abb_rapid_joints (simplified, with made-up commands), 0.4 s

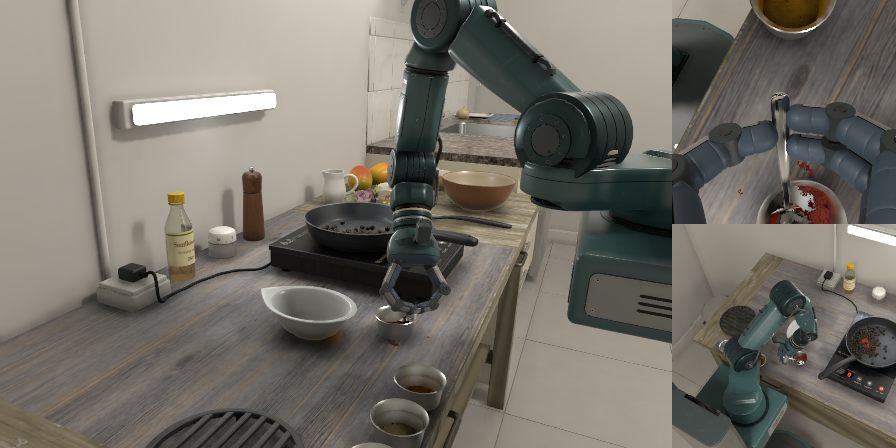R joints -33 60 46 126 31 41 -88, 354 72 74, -24 51 -83, 87 50 5, 3, tips 0 -10 108, 10 8 109, -10 7 110. Torso joints 727. Camera 159 744 426, 42 -86 -30, -90 -44 1
MoveAbsJ [-32.5,60.1,46.5,125.5,31.3,40.7,-88.1], v10, fine, tool0;
g_MoveTo 3.5;
Set_thumb [0.0,-10.4,108.0];
Set_index [9.7,7.9,109.1];
Set_middle [-9.7,7.1,109.9];
Set_torso [727.4];

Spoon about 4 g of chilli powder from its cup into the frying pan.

MoveAbsJ [-30.2,54.9,47.1,122.9,19.0,43.4,-89.6], v60, fine, tool0;
g_MoveTo 0.0;
Set_thumb [0.0,-4.3,104.0];
Set_index [9.7,2.9,106.2];
Set_middle [-9.7,2.1,107.0];
